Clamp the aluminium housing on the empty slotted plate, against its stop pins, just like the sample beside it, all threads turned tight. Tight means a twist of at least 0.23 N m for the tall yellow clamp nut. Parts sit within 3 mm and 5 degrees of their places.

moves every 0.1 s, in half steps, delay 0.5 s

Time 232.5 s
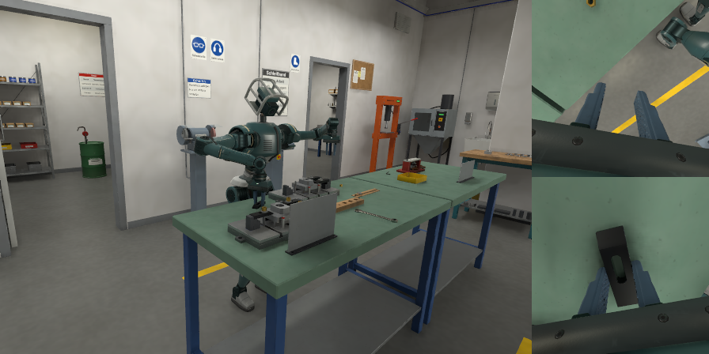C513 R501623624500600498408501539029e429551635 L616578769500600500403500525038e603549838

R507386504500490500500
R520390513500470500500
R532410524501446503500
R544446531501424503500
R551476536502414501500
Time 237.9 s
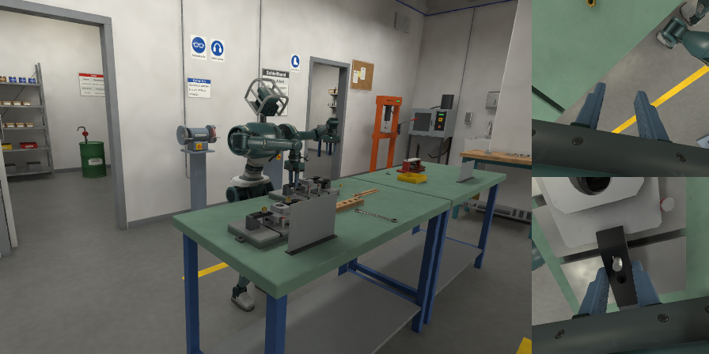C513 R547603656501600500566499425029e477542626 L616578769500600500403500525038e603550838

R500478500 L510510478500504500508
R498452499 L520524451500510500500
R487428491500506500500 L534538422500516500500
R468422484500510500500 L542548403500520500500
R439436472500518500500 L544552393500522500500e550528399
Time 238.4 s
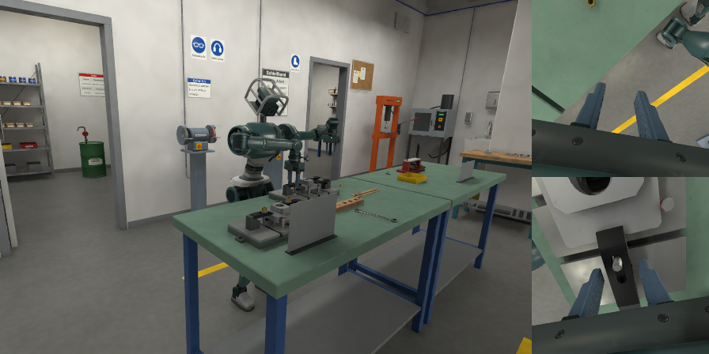C513 R547603656501600500566499425044e477542626 L616578769500600500403500525038e603550838

R415458461501526503500 L546552389500524500500e542516400
R403474455501530503500 L548552388500524500500e534514398
R401480454499530502500 L548552390500524500500
R399482453499532502500 L548554390498522499500
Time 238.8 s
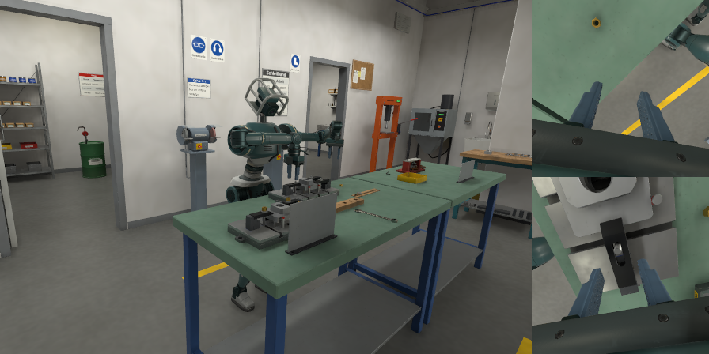C513 R545592655501600500564499423044e476539626 L621584757500600500406500533046e609553829

R399482453501532503500 L548554390498522499500
R401482454502530501500 L546554389498524499500
R409484457500528500500 L546554389498524499500
R428488464499522502500 L546550394498522499500
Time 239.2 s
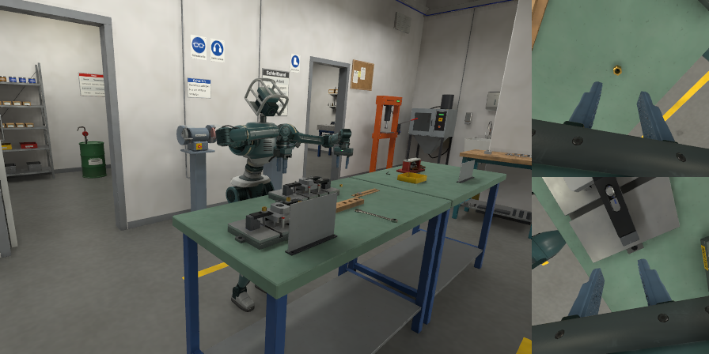C513 R527583647501600500549500413044e457537627 L631595734499600501413498549046e618558808

R450492474499516502500 L544546400498520499500
R474494485 L538540417498518499500
R491498496 L527530437499514497500
L517516463499508497500
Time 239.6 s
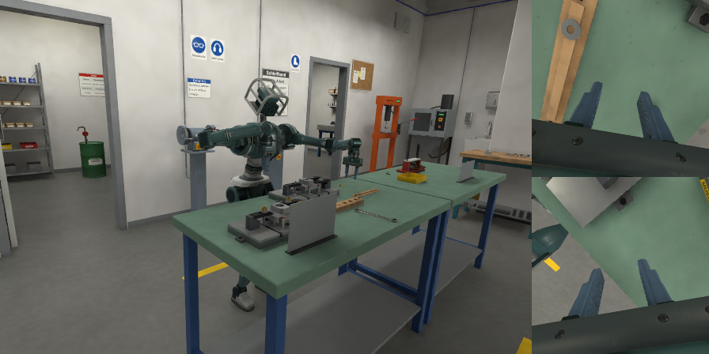C513 R505579638501600500528500404044e435542633 L640607711498600501422498563046e620562784

hold
L506500499
hold
hold
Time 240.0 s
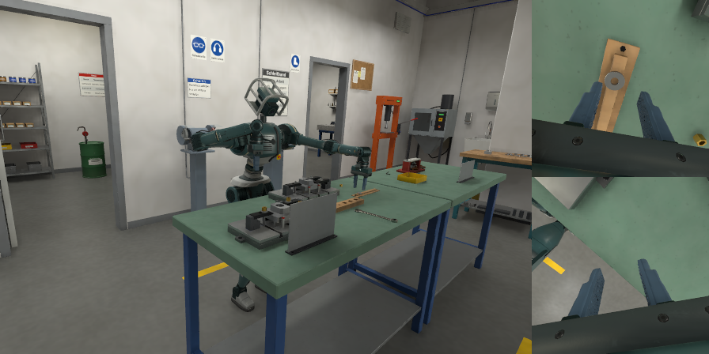C513 R496577633501600500518500402044e424546638 L648616692498600501432498573046e614562759

L493516507
L488532514500500500460
L490528512500500500460
L497508505500500500460
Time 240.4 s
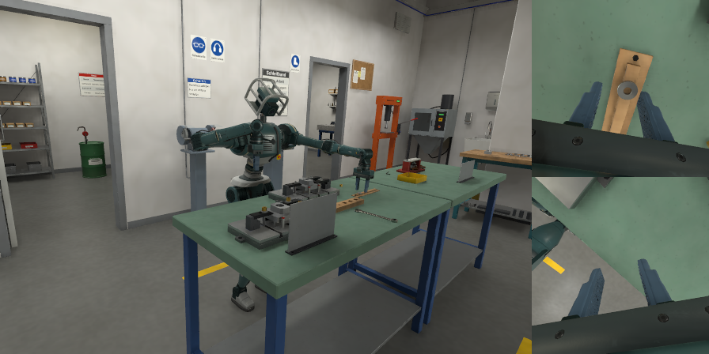C513 R496577634500600500518500402044e424546638 L649618688499600501434499575046e610561752

hold
L500500500
hold
hold
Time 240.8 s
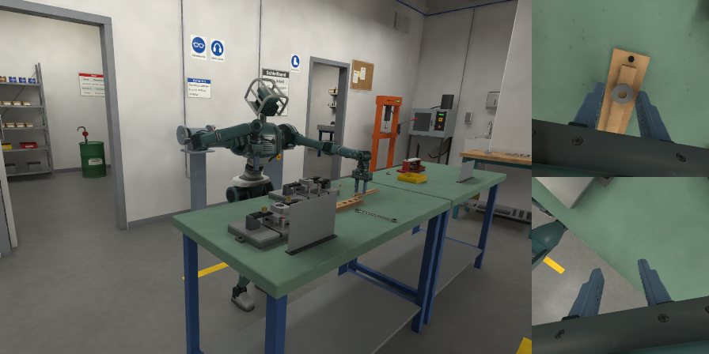C513 R496577634500600500518500402044e424546638 L648622690499600501434499575036e611564754

hold
L500472500
L500442500
L492408497500502500500
L478392493499504502500
L449400483500512500500
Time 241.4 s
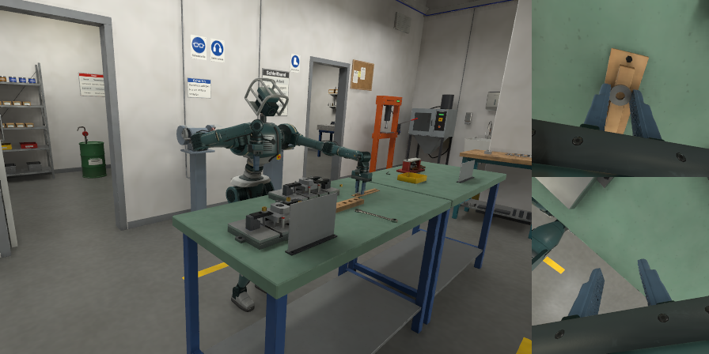C513 R496578634500600500518500402044e425546638 L648622690499600501434499575026e612565755

L418428472500520500500
L395462462500526500500
L386486459501528503500
L383498456501528503500
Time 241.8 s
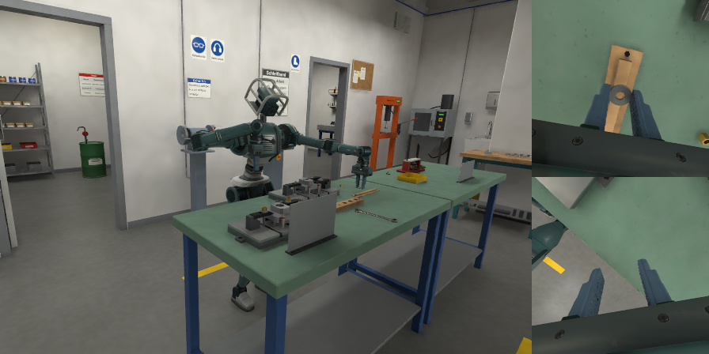C513 R496577634500600500518500402044e425546638 L647612690499600501434499575026e613560756

L383500456500528500500e485494468
L380502457500528500500
L382500458499528502500
L383502456499530502500
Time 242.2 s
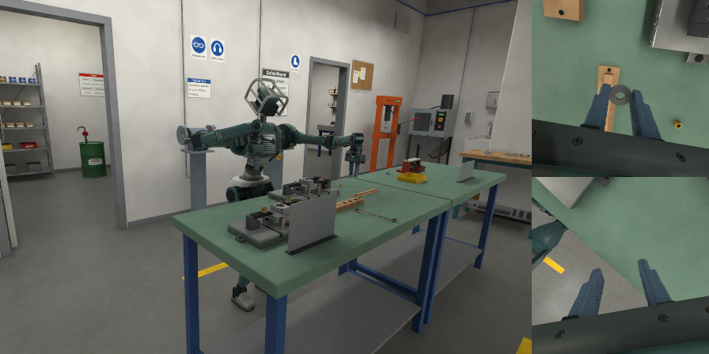C513 R496577634500600500518500402044e425546638 L632595685500600500444500583026e613554756

L384500457499530502500
L380500457499528502500
L383500456499528502500
L384500457500528500500
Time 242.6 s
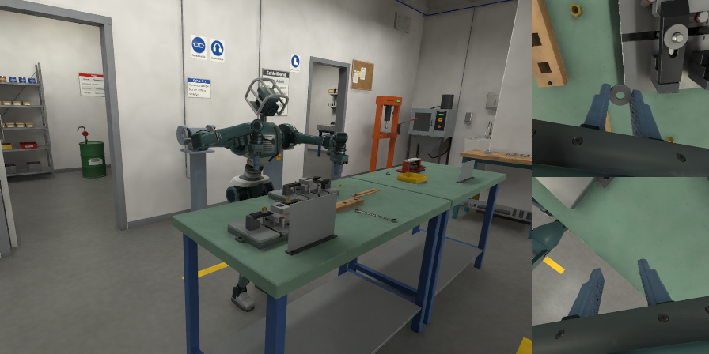C513 R496577634500600500518500402044e425545638 L606595676499600501463499593026e610554749

L390500459500526500500
L409500467499522502500
L436500477499516502500e465482472
L469500489e484480487
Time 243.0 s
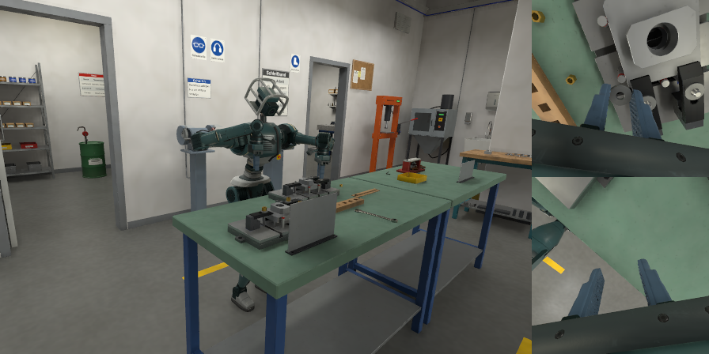C513 R496578634500600500518500402044e424546638 L581595668498600500483499599026e602554738

hold
hold
hold
L500500500
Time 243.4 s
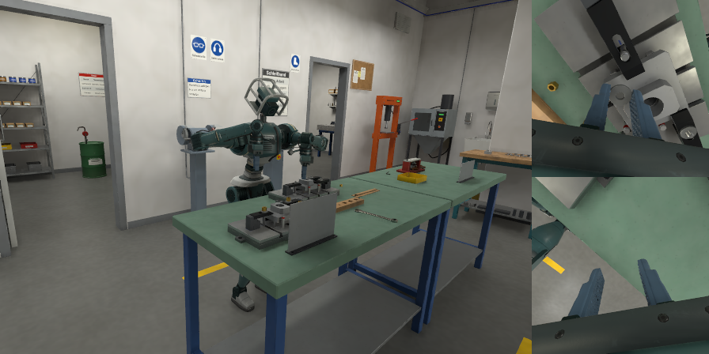C513 R496578634500600500518500402044e424546638 L558595660498600501502499600026e590553726

L496502499
L492504502
L489506502499500497500
L489506502
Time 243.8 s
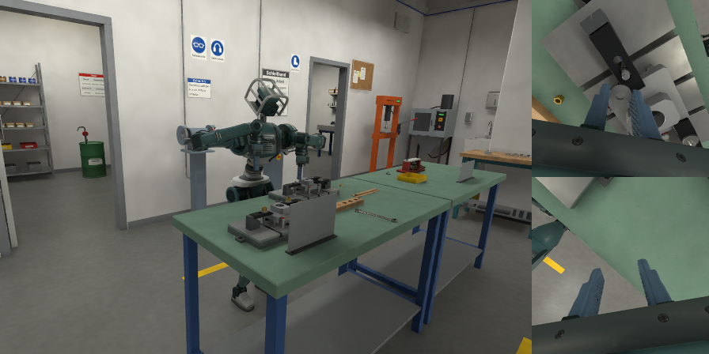C513 R496578634500600500518500402044e425546638 L554595658498600501505500600026e587550725

L489504502
L492504502
L492506502500502500500
L489506502
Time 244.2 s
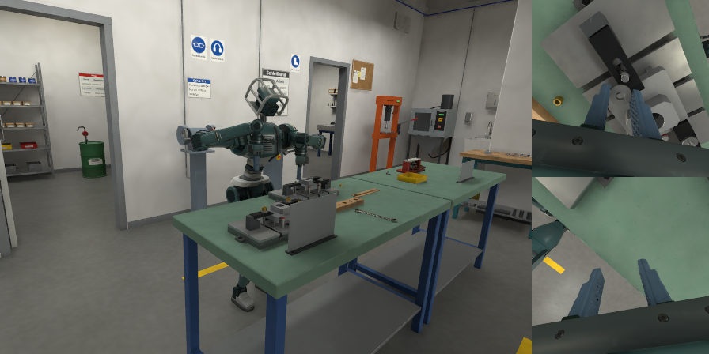C513 R496577634500600500518500402044e425546638 L553596658498600501505500600026e587551725

L492508502
L497510501
L500512500
L503512499
